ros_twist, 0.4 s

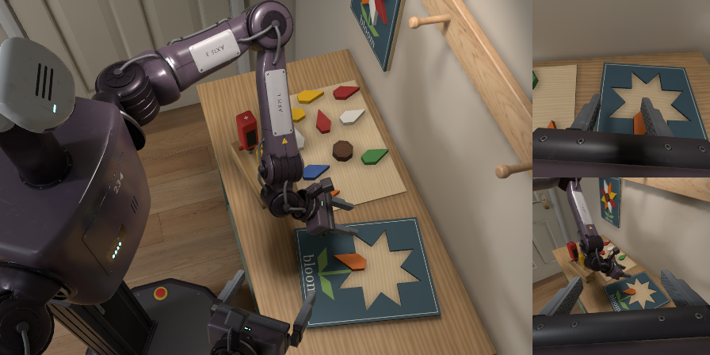R 424 -54 487, 14 91 -39, 99 -10 14, 110. L 512 273 148, 75 26 -62, 32 -95 -1, 56. Base. Camera 525 -348 1340, -17 49 -86, 96 26 -4

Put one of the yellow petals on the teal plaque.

right_twist: {linear: {x: 0.000, y: 0.003, z: 0.000}, angular: {x: 0.00, y: 0.00, z: 0.00}}
right_gripper: {position: 0.110}
left_twist: {linear: {x: -0.096, y: 0.157, z: 0.077}, angular: {x: -0.02, y: 0.01, z: -0.09}}
left_gripper: {position: 0.056}
cmd_vel: {linear: {x: 0.000, y: 0.000}, angular: {z: 0.000}}
